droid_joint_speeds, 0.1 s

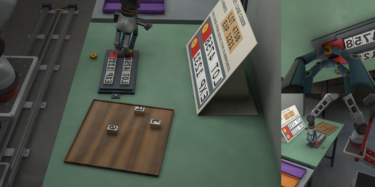R joints -27 30 112 8 44 130, 723 242 43, -13 4 -99, -32 -95 0, 18, tips 18 -17 146, 18 17 147, -18 6 142, -18 -5 142. Torso joints 355. Camera 857 -1201 927, -4 80 -60, 100 5 -1

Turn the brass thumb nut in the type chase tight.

[0.01, -0.04, 0.09, 0.18, -0.23, 1.69, 0.97, 0.000, 0.000, 0.000, 0.000, 0.000, 0.000, 0.000, 0.000, 0.000, 0.000, 0.000, 0.000, 0.000]
